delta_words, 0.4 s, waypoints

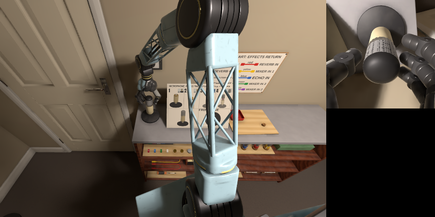R -93 624 680, 0 100 1, -95 0 30, 60, tips 0 -42 176, 30 40 178, 0 41 178, -30 40 178. Camera 1623, 0 72 70, 100 0 0

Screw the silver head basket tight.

R away 1 ccw 43 open 1t500500500i500500500m500499500r500500500
